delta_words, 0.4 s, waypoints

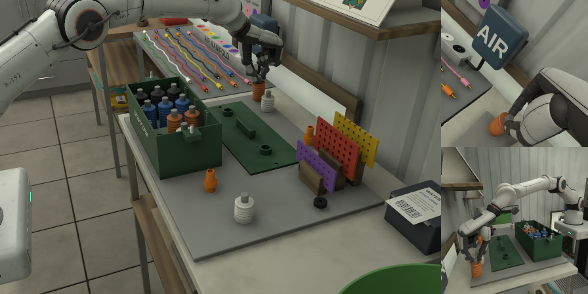R 124 514 1266, 11 99 7, 78 -13 61, 0, tips 21 50 176, 23 81 177, 9 62 95, -14 58 84, -30 57 76. Base. Camera 612, 0 52 85, 100 0 0

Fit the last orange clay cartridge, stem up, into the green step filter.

R left 17 up 34 near 20 ccw 4 open 1t501512497i502490497m500500495r499502496l500501496 B500500500
